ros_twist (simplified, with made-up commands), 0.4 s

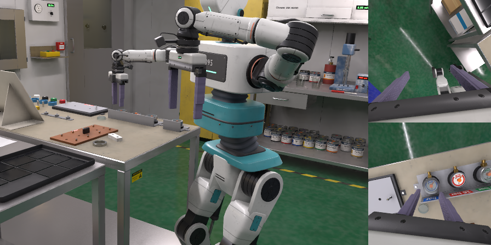R 199 -748 82, 0 0 -100, -16 99 0, 58. L 382 219 271, 0 0 -100, 0 -100 0, 128. Base. Camera 952 1119 512, -52 -82 -25, -85 52 5

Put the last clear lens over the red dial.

right_twist: {linear: {x: 0.188, y: 0.000, z: -0.013}, angular: {x: 0.01, y: 0.00, z: 0.61}}
right_gripper: {position: 0.058}
left_twist: {linear: {x: 0.000, y: 0.000, z: 0.000}, angular: {x: 0.00, y: 0.00, z: 0.00}}
left_gripper: {position: 0.128}
cmd_vel: {linear: {x: 0.000, y: 0.000}, angular: {z: 0.000}}
